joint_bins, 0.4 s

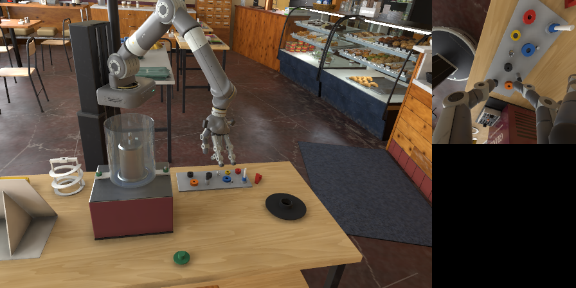R joints 15 41 -8 98 -20 53 13, 562 -239 126, -12 -13 -98, 73 -68 0, 36, tips 0 -31 176, 30 125 157, 0 28 178, -30 124 158. Torso joints 773. Base. Camera 800 -1384 787, -16 87 -47, 97 21 6

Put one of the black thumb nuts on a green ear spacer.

135 150 133 122 128 106 116 60 128 128 128 128 128 128 128 128 128 128 128 128 128 128 128 128
